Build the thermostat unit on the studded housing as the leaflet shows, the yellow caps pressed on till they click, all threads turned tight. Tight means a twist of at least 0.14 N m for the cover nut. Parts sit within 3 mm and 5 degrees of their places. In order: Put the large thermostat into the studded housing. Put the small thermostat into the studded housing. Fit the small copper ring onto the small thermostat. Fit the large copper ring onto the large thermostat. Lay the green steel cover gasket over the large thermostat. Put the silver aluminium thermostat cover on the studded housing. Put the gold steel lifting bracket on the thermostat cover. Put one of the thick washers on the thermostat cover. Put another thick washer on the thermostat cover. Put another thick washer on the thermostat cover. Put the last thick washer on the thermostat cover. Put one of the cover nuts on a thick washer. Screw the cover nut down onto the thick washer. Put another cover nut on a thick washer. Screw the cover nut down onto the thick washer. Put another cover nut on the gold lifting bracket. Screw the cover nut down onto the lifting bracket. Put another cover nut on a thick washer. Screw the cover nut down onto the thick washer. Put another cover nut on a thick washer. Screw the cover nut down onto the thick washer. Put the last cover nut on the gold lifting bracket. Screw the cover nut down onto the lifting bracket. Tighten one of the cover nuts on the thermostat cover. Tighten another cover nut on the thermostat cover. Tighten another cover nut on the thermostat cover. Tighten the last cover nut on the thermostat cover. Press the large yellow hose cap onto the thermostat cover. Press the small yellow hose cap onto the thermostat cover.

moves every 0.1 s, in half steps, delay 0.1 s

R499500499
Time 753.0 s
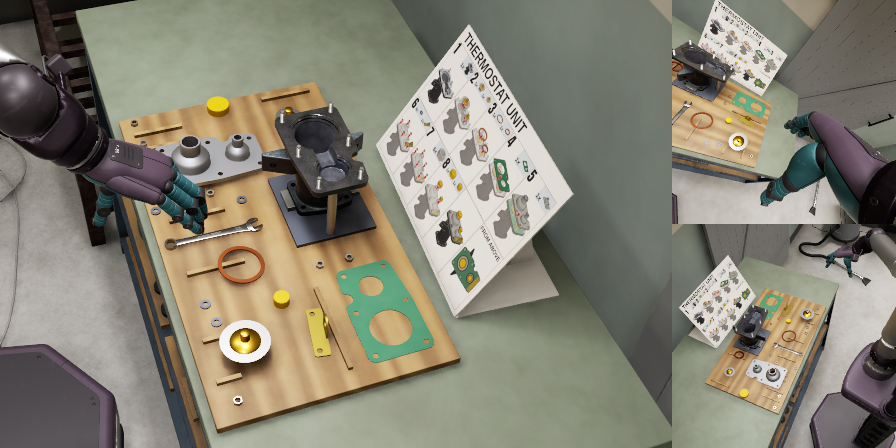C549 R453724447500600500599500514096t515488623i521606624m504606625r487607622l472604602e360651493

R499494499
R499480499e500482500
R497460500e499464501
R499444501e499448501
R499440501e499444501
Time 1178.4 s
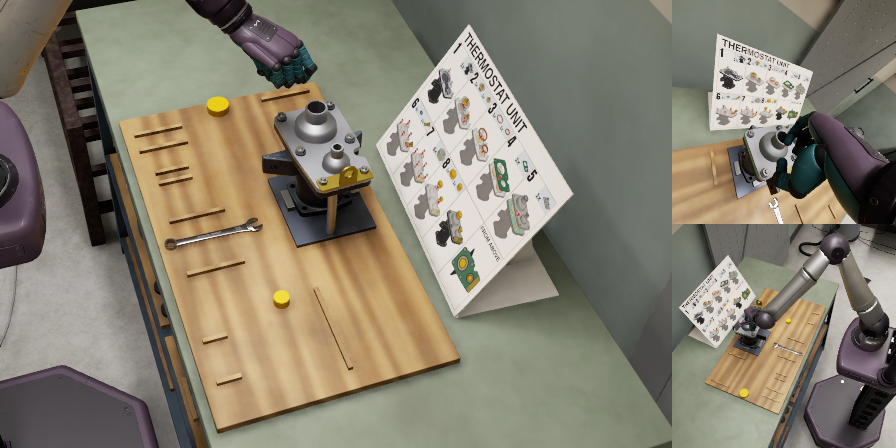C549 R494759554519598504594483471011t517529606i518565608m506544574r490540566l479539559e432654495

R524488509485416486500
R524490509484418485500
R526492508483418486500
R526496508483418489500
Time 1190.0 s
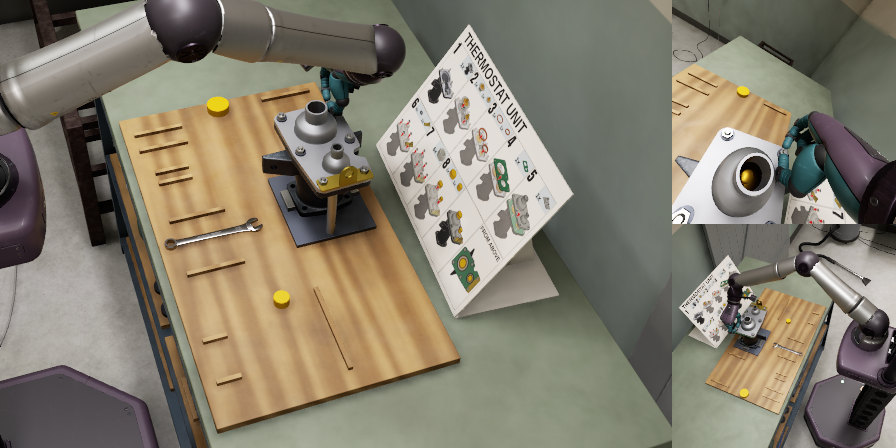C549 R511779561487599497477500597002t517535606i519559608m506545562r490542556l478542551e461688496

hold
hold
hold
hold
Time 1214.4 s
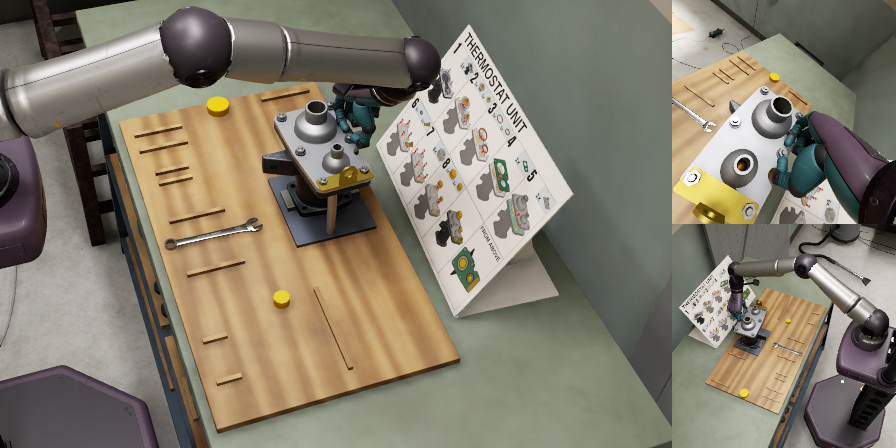C549 R520780541492598484455511589007t517531606i518563607m506543574r490540566l479539559e464696493

R499500499500502500500t500502501i500496501
Rt500496501
Ri500495500
R497500497501502499500t501503498i501497498m500500499r500500499l501500499
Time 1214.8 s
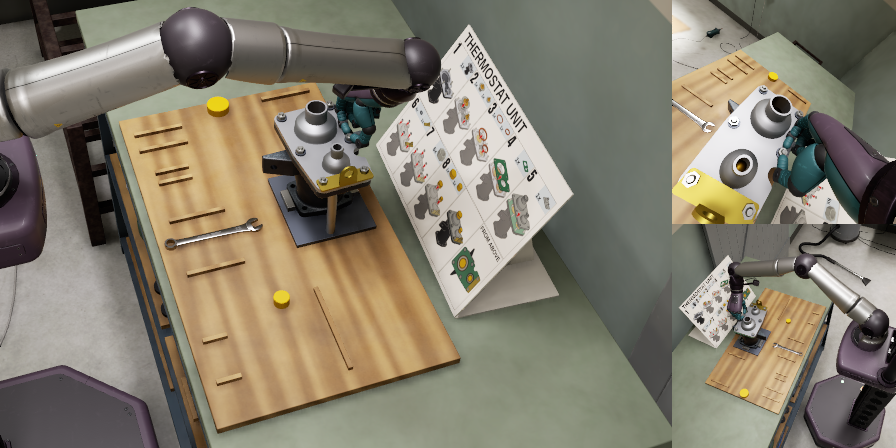C549 R520780541492598484456511589005t517532606i518559608m506543574r490540567l478539560e464696493

Ri501497498m500500498r500500498l501500498
R498498496t501507498i501496498m500500497r500500497
R497498497500502500500i501495497m500500497r500500497l500500498
Rt500506498i501493497l500501498
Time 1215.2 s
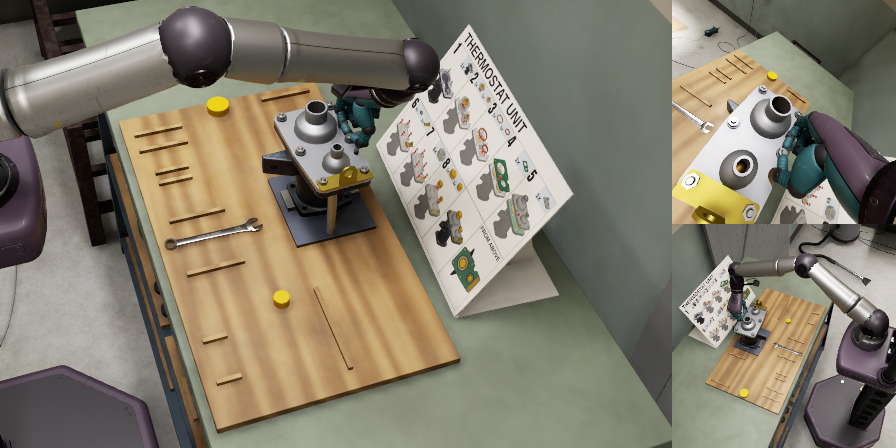C549 R520780541492599485456511589003t518533606i519559608m506543572r490540565l479539558e464695492

R497500497500502500500i501492496m500500498r500501498
R497500497500504500500t500507497l500501498
R500500497500516500500t501508497i502491495m500500498r500501498
R500500497500528500500
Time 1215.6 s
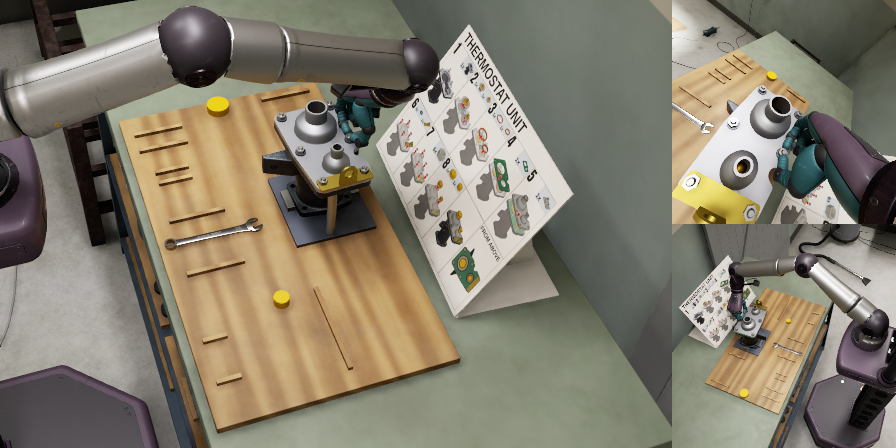C549 R520780541492598485458511590003t517534606i518559608m506544570r490541562l479540556e464695492

R500500497500536500500t501509496i502490494
R498500496500540500500
R498500496500540500500t502510495i502489493m500500499r499500499l500500499
R498500496501540499500
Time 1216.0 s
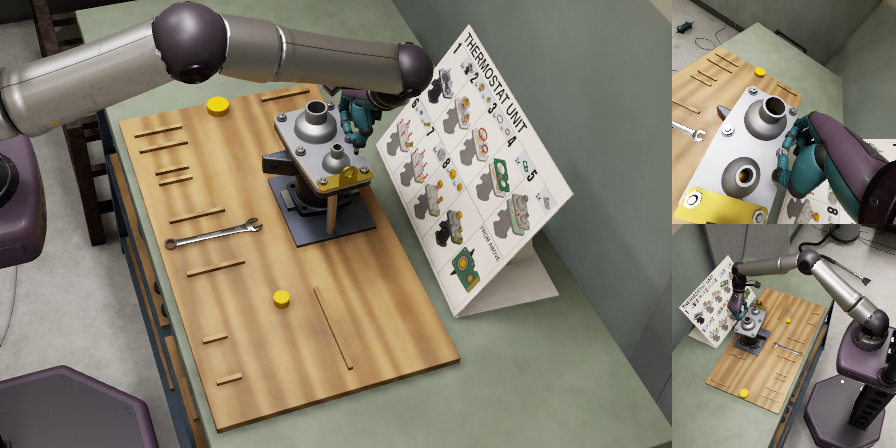C549 R520780541489598486477511597003t517534606i518559608m506543568r490541561l479540555e462689489

R497500497501540499500t502511495i502487493
R497500497500540500500
R497500497500540500500t502512494i500486492m500501499r500501499
R497500497500540500500
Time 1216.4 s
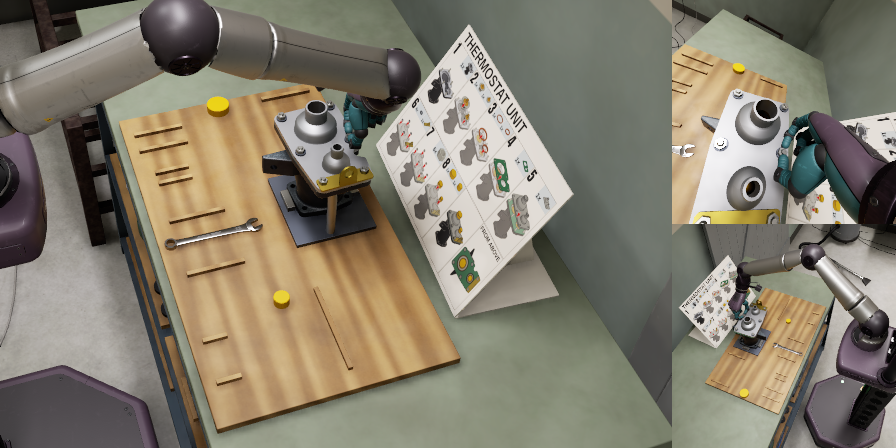C549 R520780541487598489497511599003t517534606i520559608m506544568r490541560l478540554e460685487

R496500496500540500500t503514493i500485490m500500499l501500499
R494500497500542500500
R497500497500542500500t505515492i496486490m500500499r500501498l500501499
R501500496501542499500m500500498l500501499
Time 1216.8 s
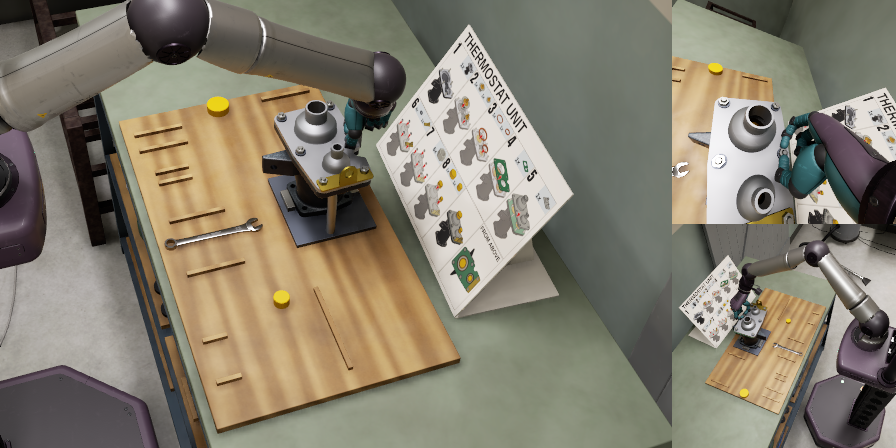C549 R519779541484598493522511597002t516534606i519558608m506544566r490542559l479540554e457679486

R501502496501540499500t506516491i503484489
R501502496500540500500t506517490
R501502496499532499500i502483488
R499498499500498500500
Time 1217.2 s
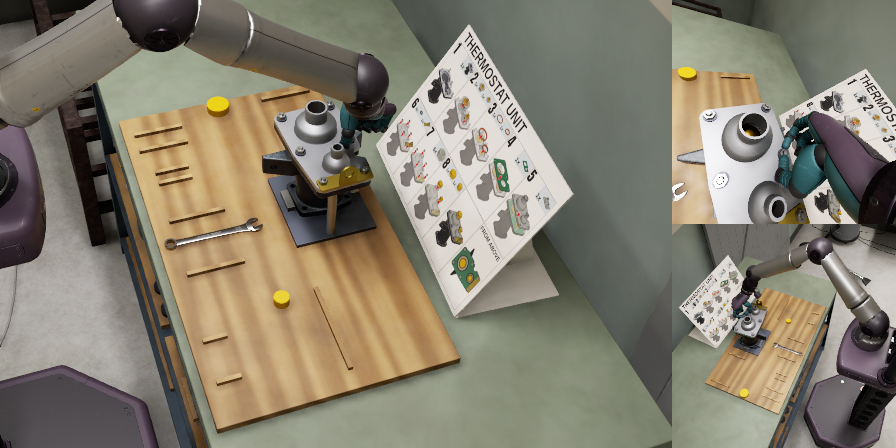C549 R519779541483598497541510591002t516534606i519558608m506544565r490543558l478541553e454676486

Rt506519489m500501499r500500499l500500499
Ri504482487
hold
Rt506520488i504481486
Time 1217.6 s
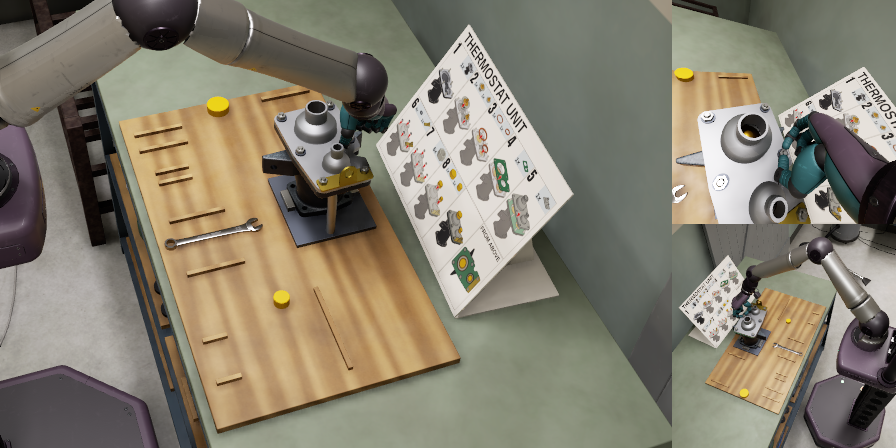C549 R520779541483598497540510591003t516534606i518558608m506545564r490542557l478541552e455676486

Rt505519489i504482487m500500499r500501499
R500500497t503509496i502491495
R501500496499496499500t500499500i500501500m500500501r500499500
R503500497499494499500t500497500i499503500m500500501r500499501
R503500497499492499500t500495502i499505500
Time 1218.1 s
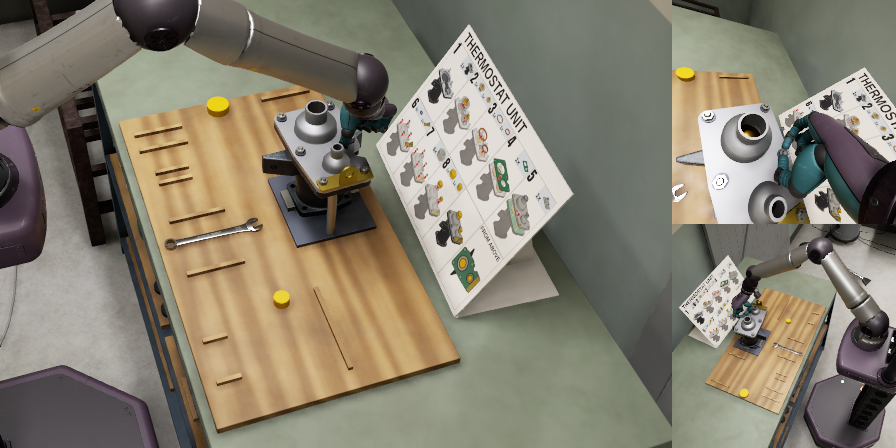C549 R520779541483598496539510591003t517534606i519559608m506545564r490542557l478541552e455676486

R499498499501486499500t499496500
R497496500501476499500t500498500i499504500m500499503r500500502l500500501
R497498500500472500500m500499505r500500504
R499500499500472500500t501500500m500499507r500499504l501498505
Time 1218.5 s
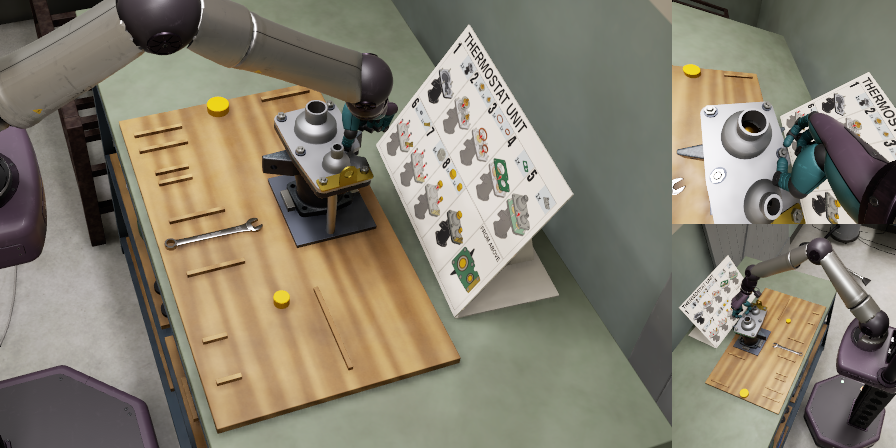C549 R520779541484599495530510595010t516530606i518564608m506544566r490542558l478541552e456678485

R499500499500480500500i500500499m500500506l501499503
R499498499500488500500m500500505r500500502
Rr500500502l500500502
hold
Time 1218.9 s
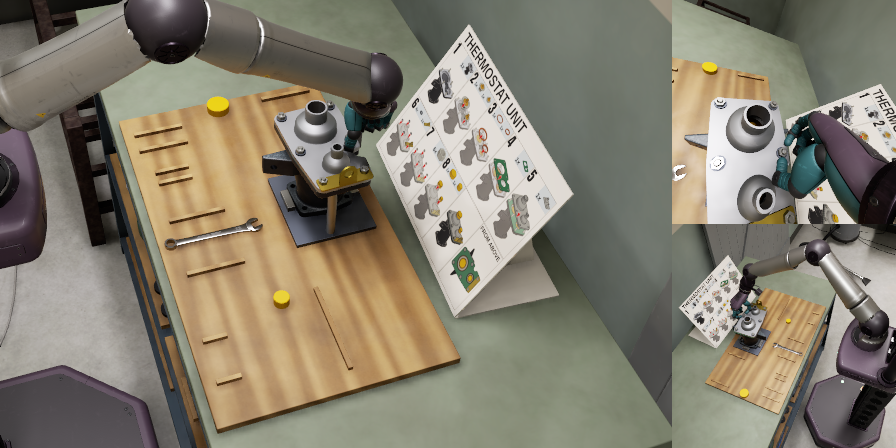C549 R520780540485599493520510597010t517530607i518565608m506544572r490541562l479540555e457680485

Rr500500502
Rr500500502l500500502
Rm500500501
Rr500499501
R497498500r500499501
R496498502l501499501
hold
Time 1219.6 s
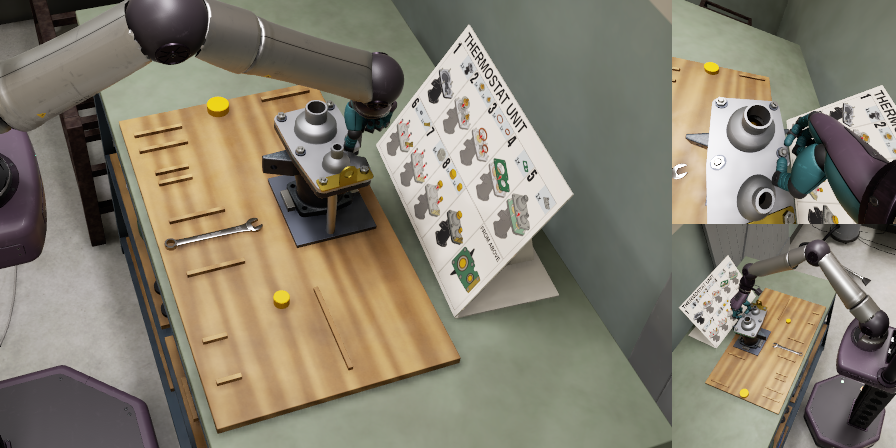C549 R520779541485599492519511598010t517530607i518564608m506544574r490540566l478540559e457680485

hold
hold
R500500497500504500500i500499500
R500500497501510501500
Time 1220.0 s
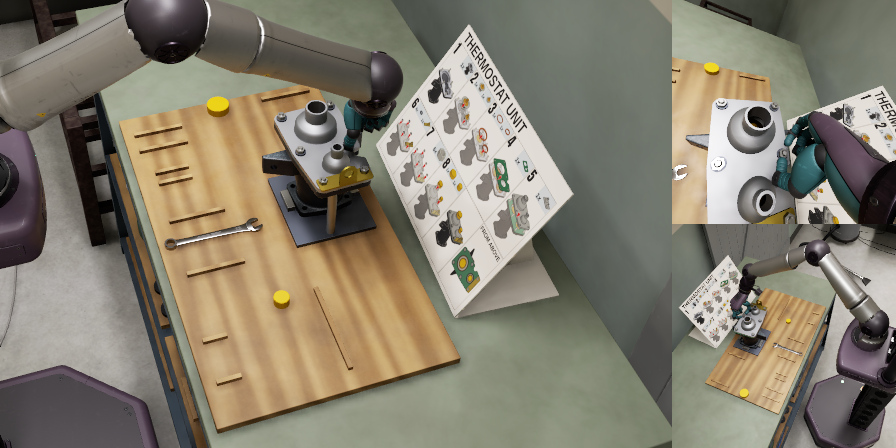C549 R520779541485599492520511597010t517530607i518564608m506544574r490540566l479539560e457680485

R500500497t501504499i501497499m500500499r500500499l500500499
Rt500501500i500499500m499500500r500500501l500501500
R499500499500504500500t501504499i501497499m500500499r500500499l500500499
Rt500503501i500496501m500500501r500500501l500500501
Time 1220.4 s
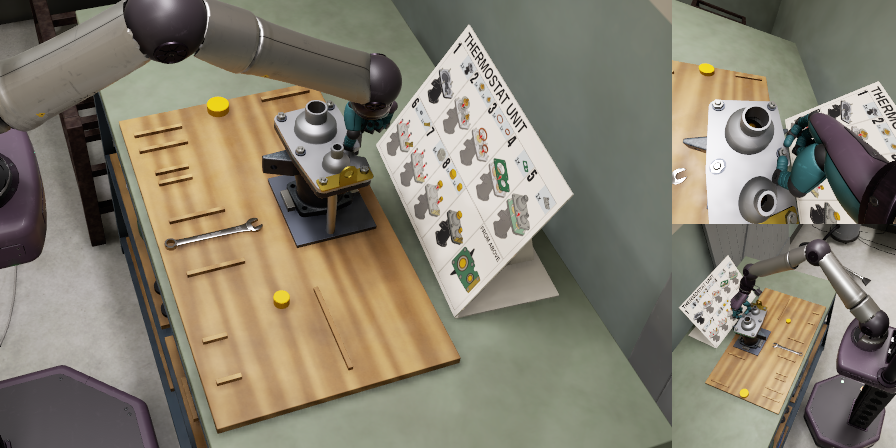C549 R520780541484598494524510597007t517532606i518563607m506543574r490540566l479539559e457680485

Rt500503500
Ri500496501
R497498500500502500500t500497500i501495500
Rt500499499i500498499
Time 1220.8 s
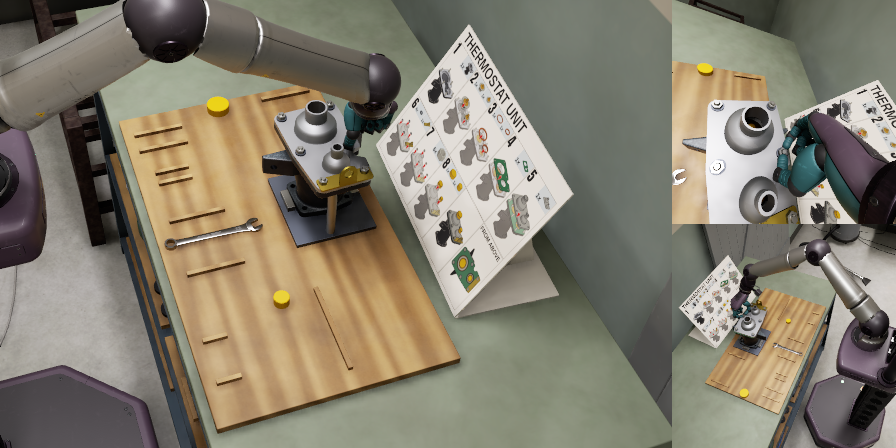C549 R520780541484598494525510596003t517533606i518558609m506543575r490540567l479539560e457679485

Rt501508496i502492495m500500498r500500498l500500498
R497500497500502500500t502517491i503485489m500500497r500500497l501500497
Rt503520488i504481486m500500497
Rt502519489m500500497r500500497l501501497
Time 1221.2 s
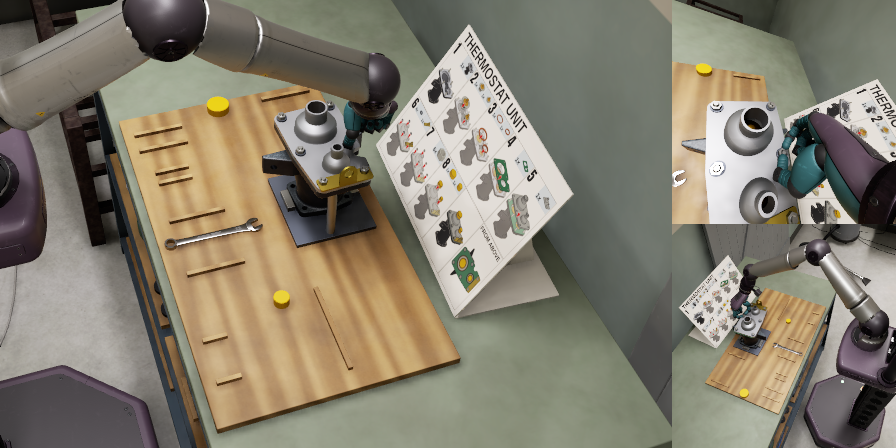C549 R520780541484598494526510596002t518534606i519558608m506543572r490540564l479539558e457679485

R497500497500502500500t502521488i504479485m500500497r500500497
R497500497500504500500m500500497r500500497l500500498
R497500497500516500500m500500497r500500497l500500498
R497500497500526500500
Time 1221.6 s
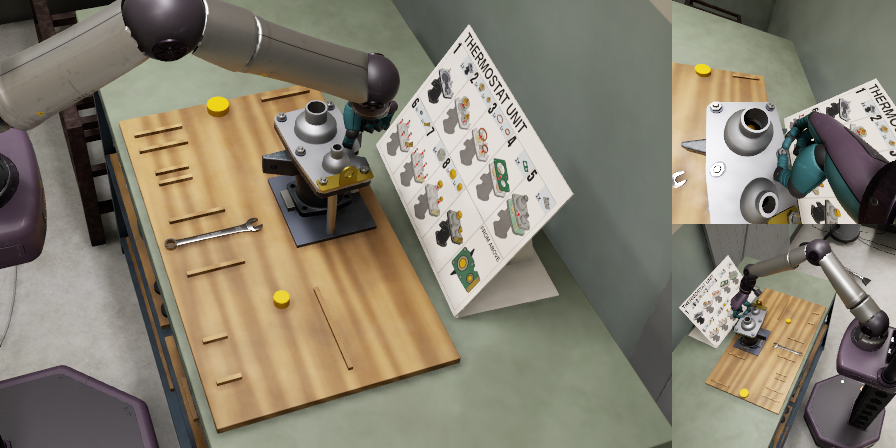C549 R520779541483598494528510595002t517534606i519558609m506544568r490540561l479540555e456679485

R498502496500536500500m500500497r500500497l500501498
R498502496500540500500
R498502496500540500500m500500497r500501498l500501498
R498502496499540499500
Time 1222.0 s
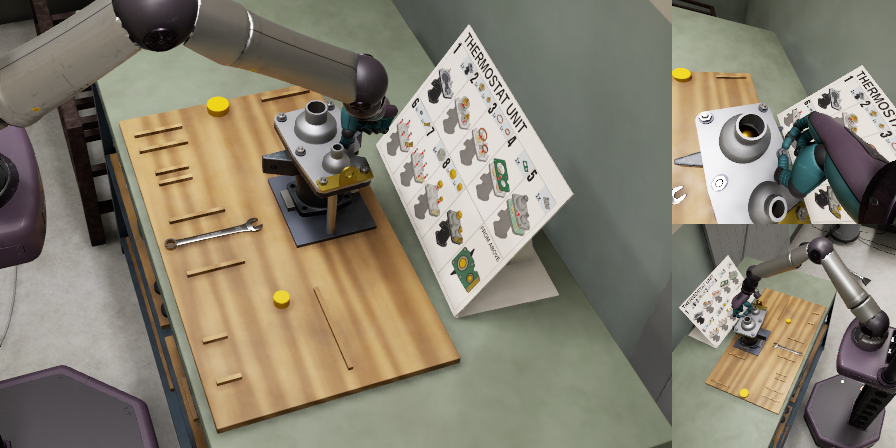C549 R520779541482598498545510589002t517534606i519558609m506544566r490540558l479540553e455676485

R498502496499540499500
R498502496499540499500t504520487m500501498r499501499l500501499
R500502497500530500500
hold
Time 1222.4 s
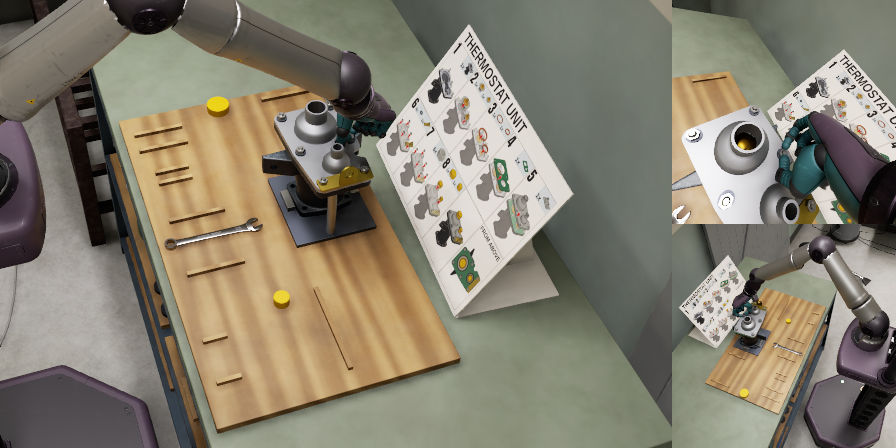C549 R520779541483598501563510577002t515534606i519558609m506544563r490541557l478541551e451672488

R500502497t506521487m500501500r500501499
hold
hold
hold
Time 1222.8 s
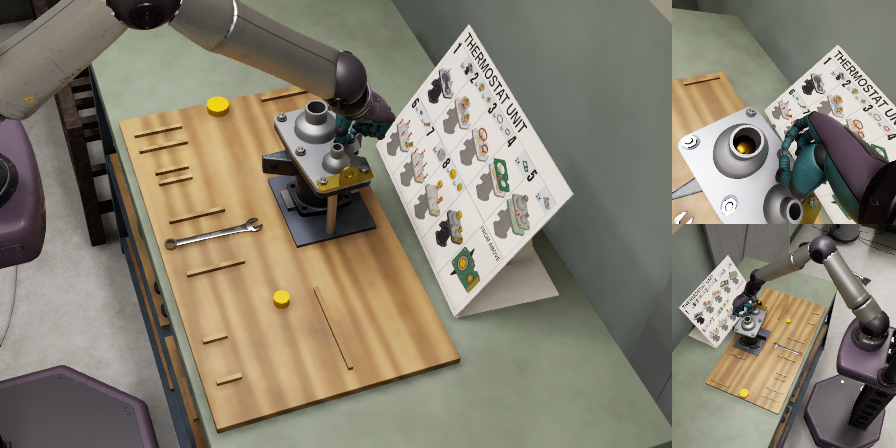C549 R520779541483598502566510574003t515534606i519558609m506545563r490542556l478542551e450670489

hold
hold
hold
R499498499500500500500
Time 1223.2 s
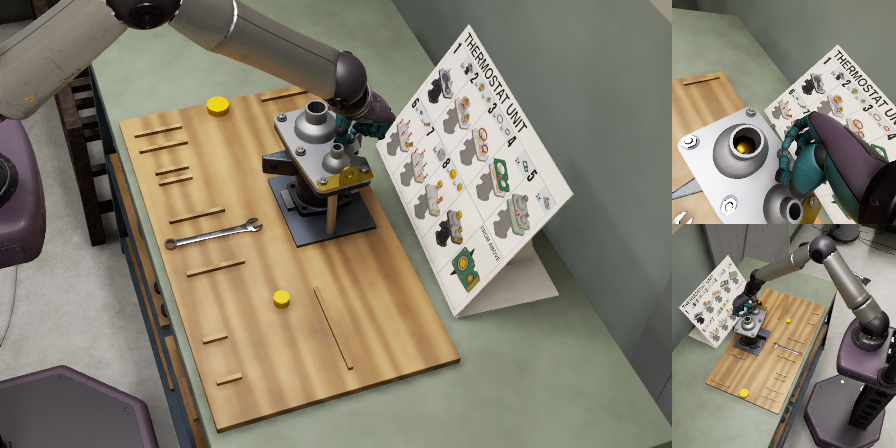C549 R520779541483598502566510574003t515534606i519558609m506545563r490542556l478542551e450670489

hold
hold
hold
R499500499500498500500t504513493i502486491
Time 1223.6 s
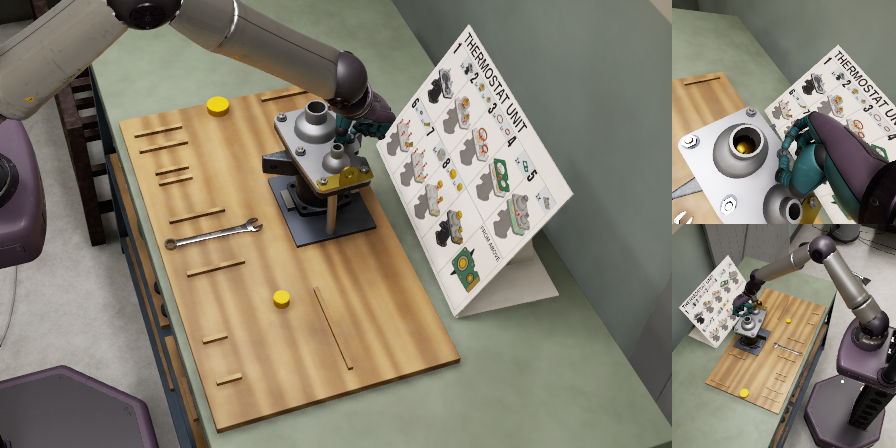C549 R520779541482598502566510575003t515534606i519558609m506545563r490542556l478542551e450670488

R499500499500496500500t500502499i500497499
R499500499500494500500t499498500i499502500
R497500500499490499500t499496500i499505500
R500500497499482499500t500494500i499508500m500499502r500499501l500499501
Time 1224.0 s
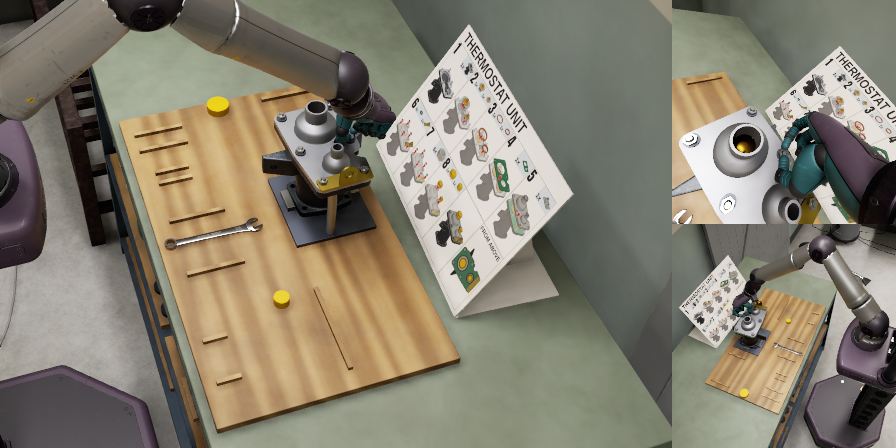C549 R520779541482598501564510576004t515533606i519559609m506545563r490542556l478542551e451671488

R499498499500476500500t501497500i499506499m500499505r500497503l500500503
R500496497500480500500t502499500i499502499m500500506r500499506l501498505
Ri499500499m500500506r500499505l500499503
Rm500500506l501498505
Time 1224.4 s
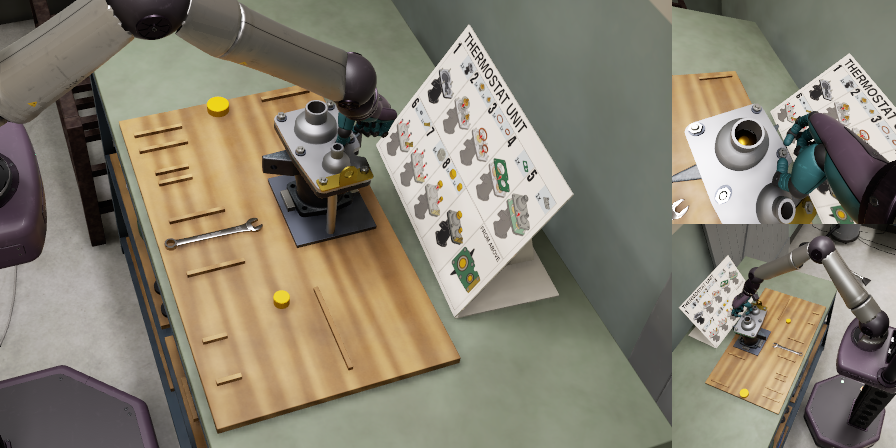C549 R520779541483598499555511583011t517529606i518565608m506545569r490540561l478540555e452673487

Rm500499505r500500502
Rr500500502l501499503
Rr500500502l500500502
R497488500501492499500r500500502
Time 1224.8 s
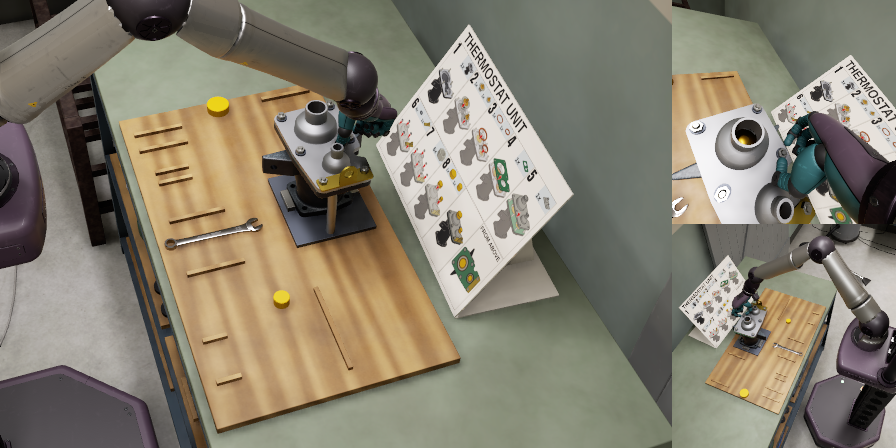C549 R520779541483598499554511583010t517529606i518565608m506544574r490540564l479539559e452673487

R497468500503476497500r500500502
R498454496504456496500
R501458487506440497500
R502472480507430496500
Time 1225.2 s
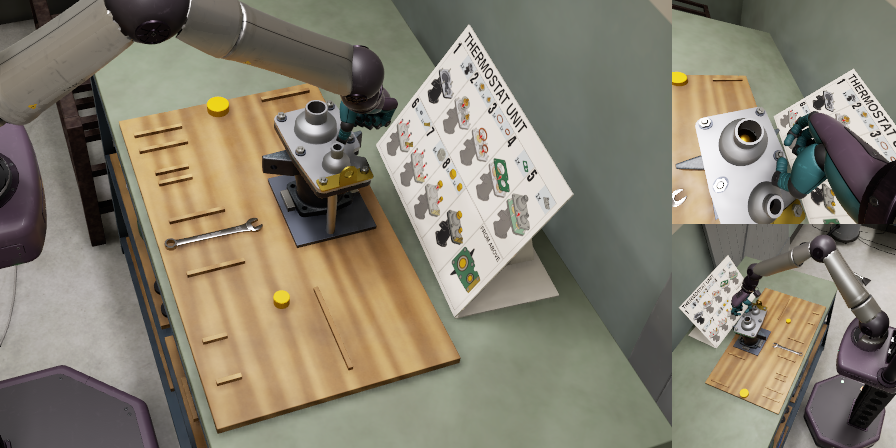C549 R520774541485599498541509591010t517529606i518565608m506544574r490540566l478539560e452673485

R505488474508424497500t500499500
R506496473508422497500
R508502471508422500500
R508504471508422500500
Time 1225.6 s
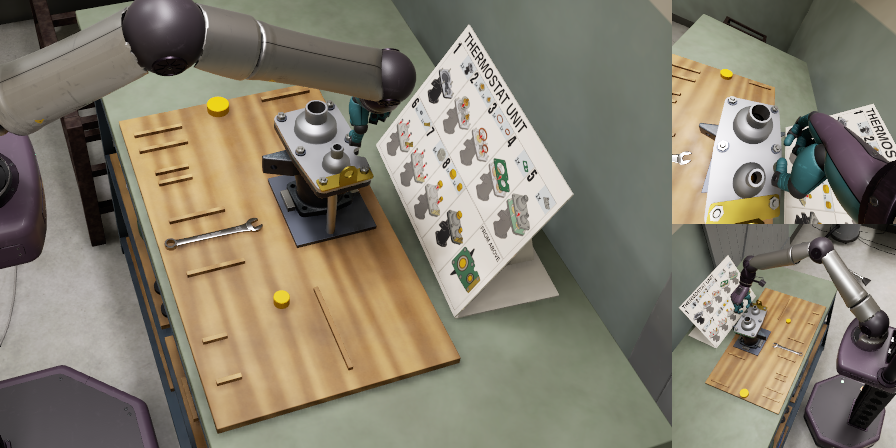C549 R521772536489599496494504600011t517529606i518565608m506544574r490540566l478539560e459683480

R505506472510422501500
R506506470510422501500
R506508467509422503500
R510512457506434503500
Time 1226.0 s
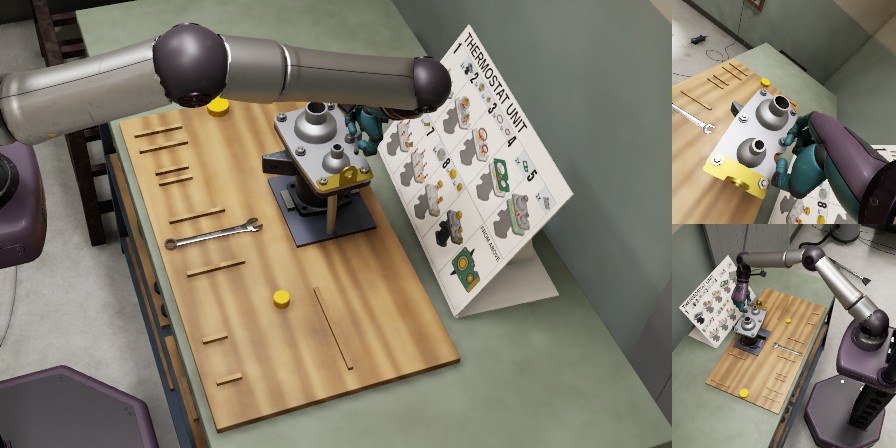C549 R523773531490599497451498587011t517529606i518565608m506544574r490540566l478539560e465697483

R513518449503452503500
R513524449501474501500
R507528460
R504526476
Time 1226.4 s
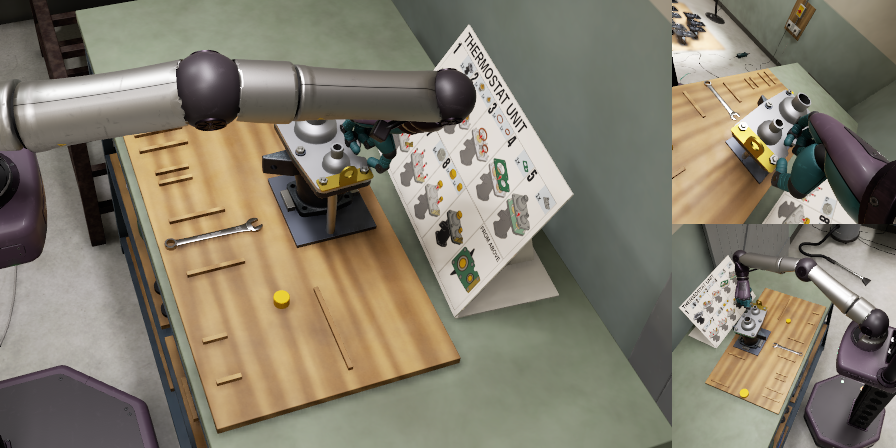C549 R525777525490599496434496575011t517529606i518565608m506544574r490540566l478539560e468707486

hold
hold
hold
hold
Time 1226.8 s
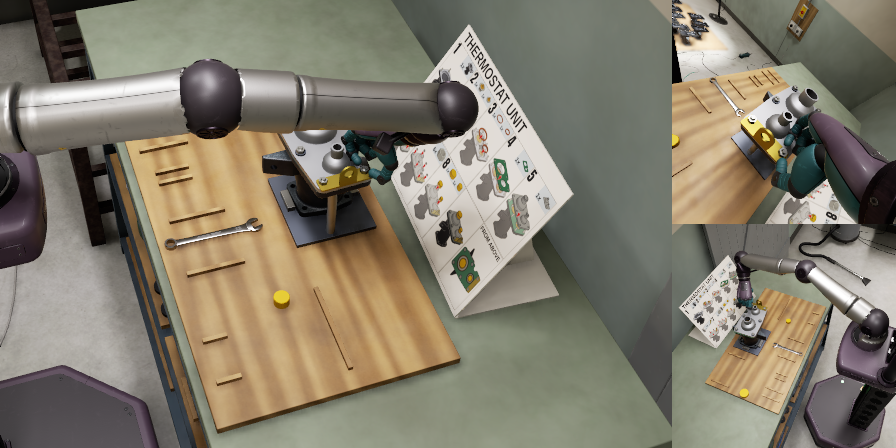C549 R526779522490599496433496574011t517529606i518565608m506544574r490540566l478539560e469710485

R497500500t500502500
R497502500497502500500t501504499i501496499l501500499
Rt500502500i500498500l501500500
R496500499499504501500t501504498i501495498m500500499r500501499l500500499
Rt500502500i500496500m500500501r500501500l500500501
Rt500503501i500496501
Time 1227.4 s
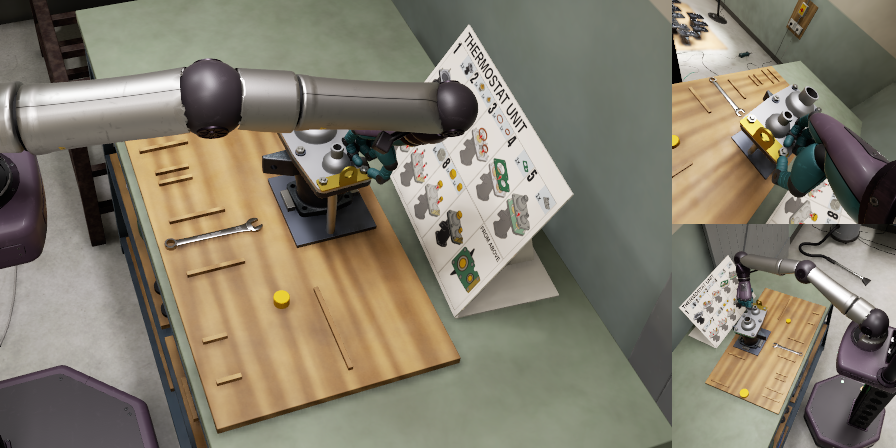C549 R526780523490599495434497575005t518532605i518561607m506544573r490540565l479539559e469710485

R497498500500502500500i500496501r500500501
Rt500503500i500501500
Rt500504497i501495497m500500499r500500499l500500499
R497500497500502500500t501511493i502488492m500500497r500500497l500500497
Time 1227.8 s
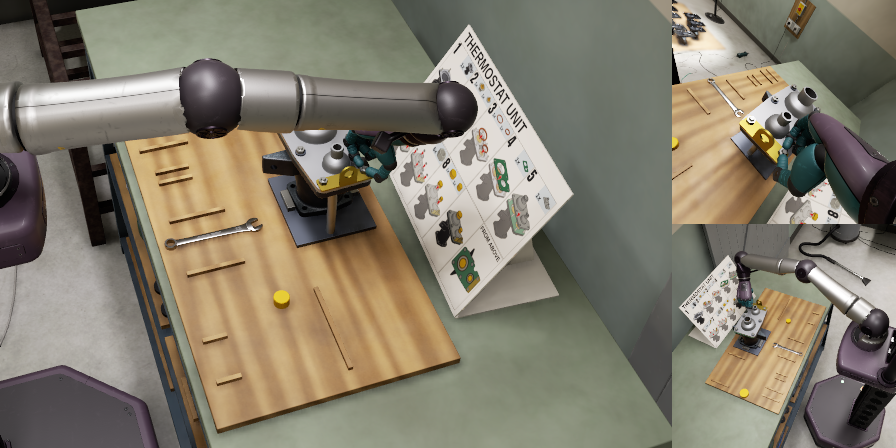C549 R526780523489599495435497576002t518534607i518559608m507543575r490541566l479539560e469710485

Rt502513492i503485491l501500497
Rt502514492i503484491m500500497r500500497
R499498499500502500500t502512494i503487493m500500497r500500497l501501497
R497500497500504500500t501513493i502486492m500500497
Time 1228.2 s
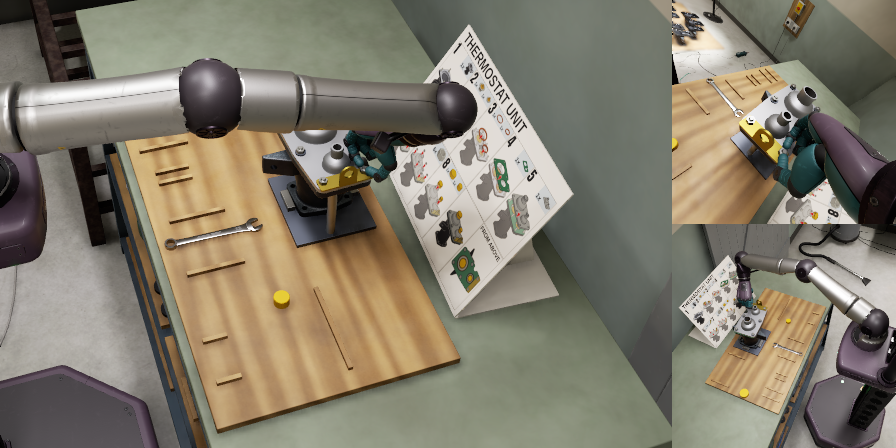C549 R526780523489599495436497577002t518535606i519558608m507544571r490540563l479539557e469710485

R497500497497514500500t501515491i502484490m500500497r500500497
R497500497497524500500t501517490i502483489m500500497r500500497l500500498
R497502497496534502500t502517490i500485490m500500497l500500498
R500502497497538503500t504518490m500500497r500501498l500500498
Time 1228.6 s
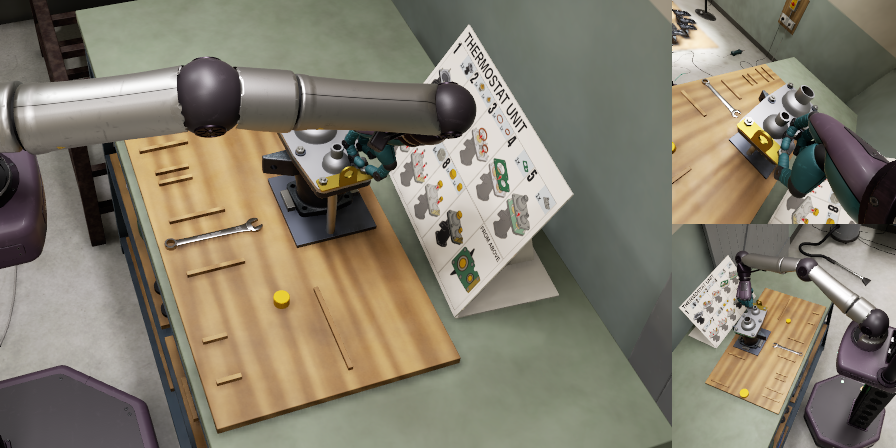C549 R526779523489599495441497580000t517536605i521555606m507544568r490540560l479540555e468708483

R500502497497538503500t505518489i503484490m500500497l500501498
R500504497497538503500t505519488i503483489m500501498r499501499
R500504497497538503500
R500504497497540503500t505520487i503483488m500501499r499501499l500501499
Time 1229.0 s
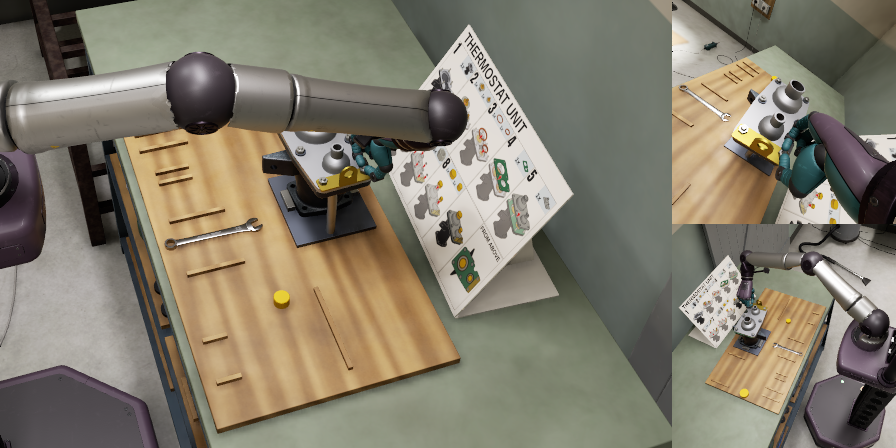C549 R525779522486599496459498591000t515536606i519555607m507544564r490541558l479541552e467702479

R500504497497540503500
R500504497497540503500
R500504497499538504500
R500504497499538504500
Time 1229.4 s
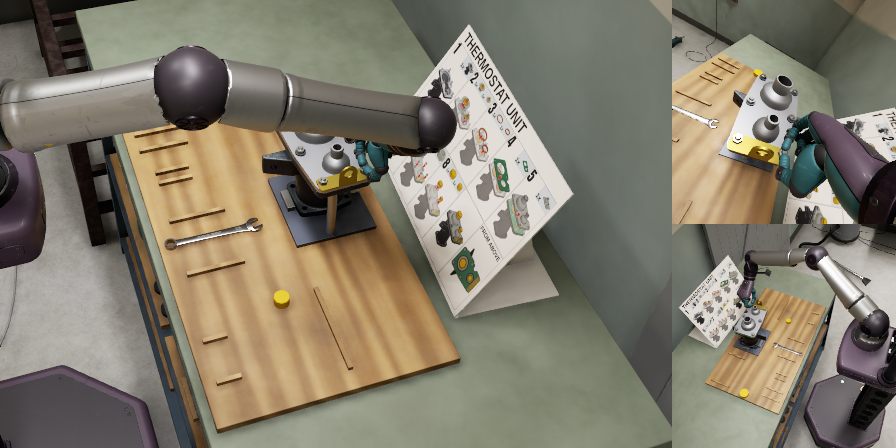C549 R525779522483599498482499598000t515536606i520555607m507545563r490542557l478542551e464695474

R500504497499538504500r500501499
R500504497499538504500
R499504499499530501500
R499504499499524501500
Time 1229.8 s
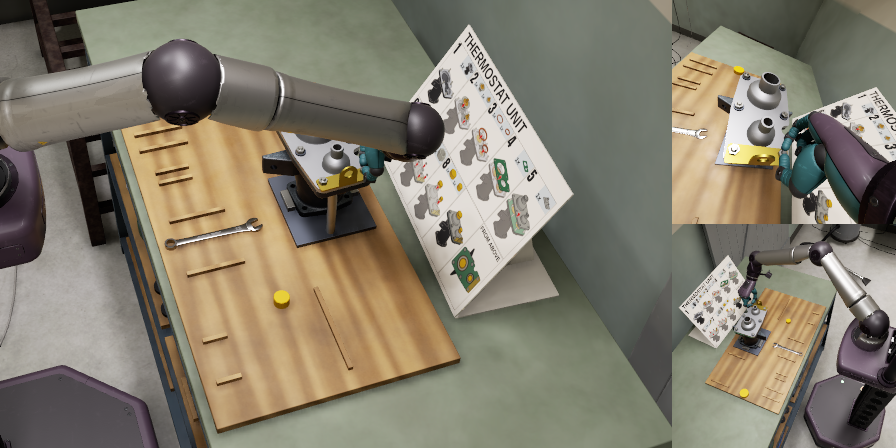C549 R525779522480598501503499600000t515536606i520555607m507545563r490543556l478542551e462690471

R499504499499518501500
R499504499499514501500
R499506499499514501500
R499506499500514503500
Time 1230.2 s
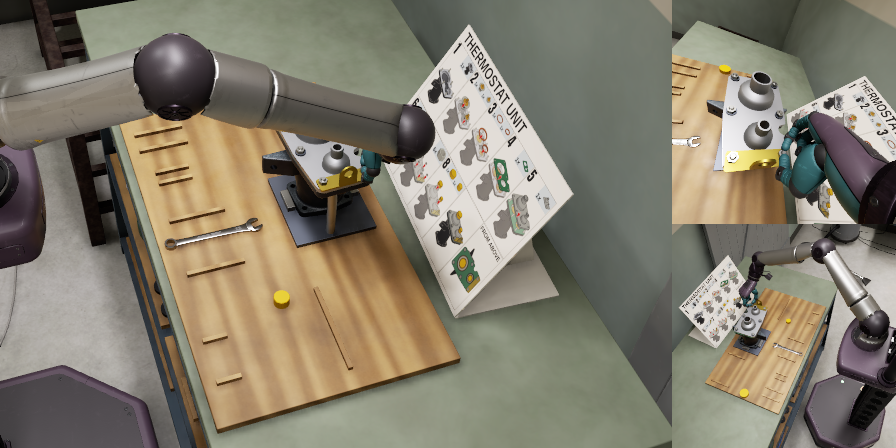C549 R525779522480598503513500599000t515536606i520555607m507545563r490543556l478542551e461688470

R500506497500522503500
R498506496500528503500
R498506496499524501500
hold
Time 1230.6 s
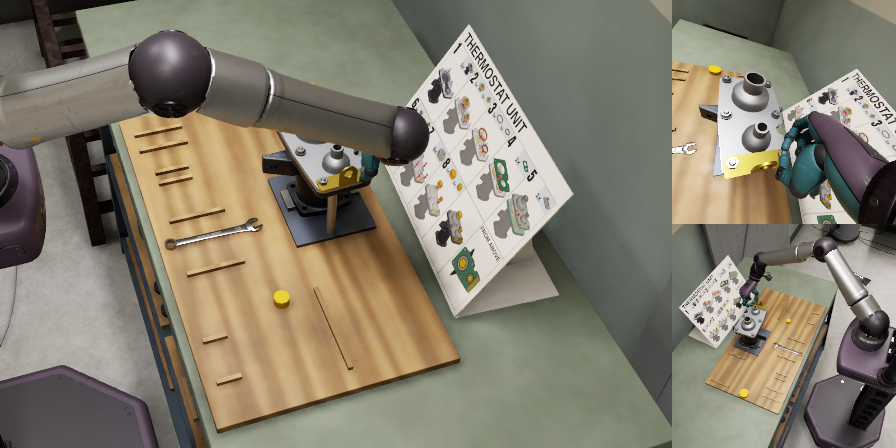C549 R525779522479598505523500597000t515536606i520555607m507545563r490543556l478542551e460686469

hold
hold
hold
hold
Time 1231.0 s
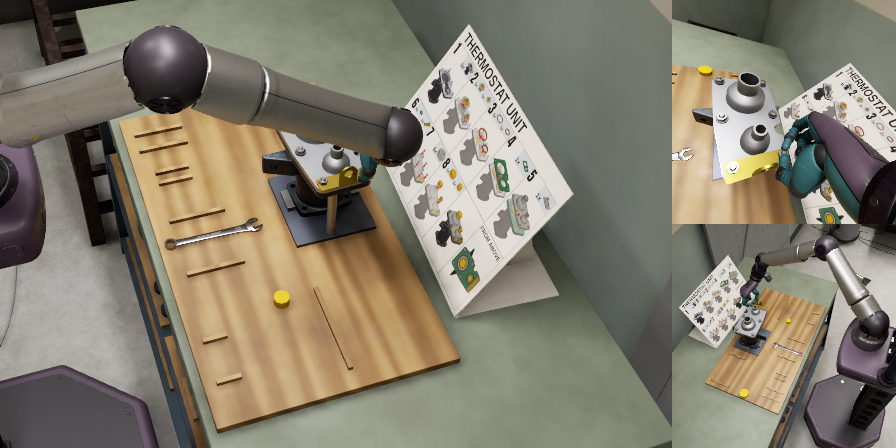C549 R525779522479598506529500596000t515536607i520555607m507545563r490543556l478542551e459685469

R499506499
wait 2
R499500499t503511494i501491495
R499496499500500500500t500501500i500499500
R499496499500496500500t500498500i500502500
R499496499500492500500t500499500i500501500
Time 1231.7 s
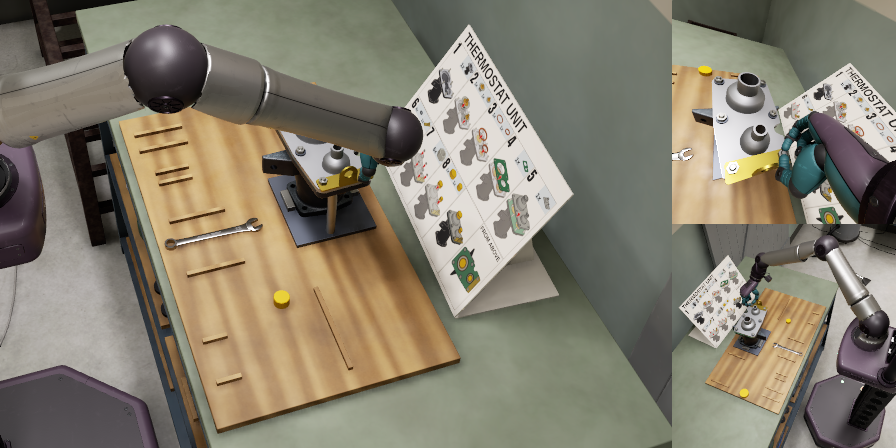C549 R526779522479598506528500596000t515535607i519555607m507545563r490543556l478542551e459685469

R497500500500480497500t500497500i500503500
R497504500501468496500t501494500i499508500m500499504r500500503l500500502
R497504500501450493500t502495500m500500506r500499504l500499504
R499504501501438493500t502497500m500500506r500498507l501497504
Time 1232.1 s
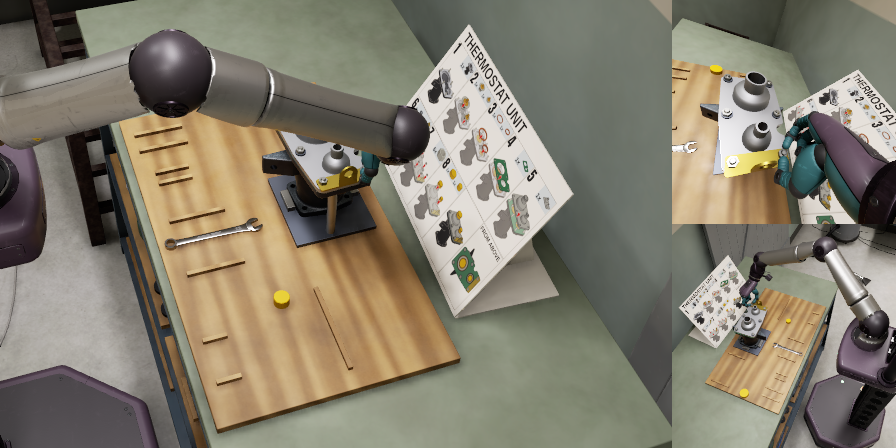C549 R526779522480598503513500599009t516530607i519562607m507544566r490543558l478542553e461689470

R497500503503428491500t501500500i499502501m500500506l501498505
R497500503504426493500m500499505r500500503l500500503
R496498502504424493500r500500502l500500503
R496498502504424493500m500500502r500500502
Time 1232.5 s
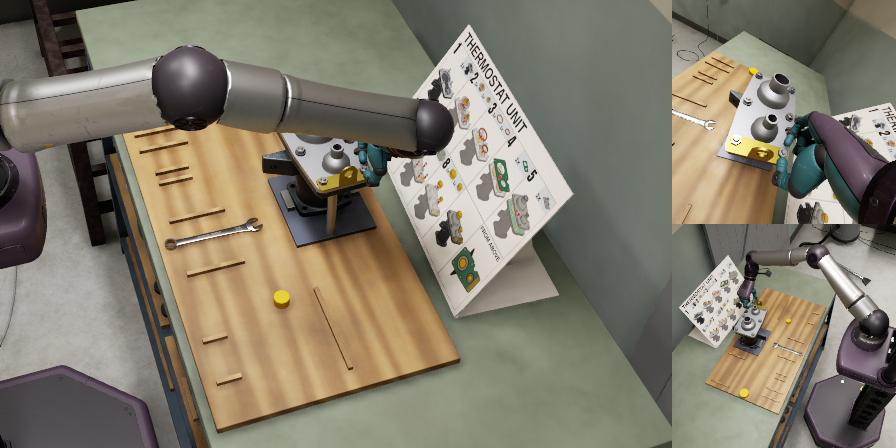C549 R526779522484599498477498597010t517530607i518564608m507544573r490541563l478540557e464696474

R494498500505424494500
R494500500505430494500l501500501
R496500499506450497500r500499501
hold
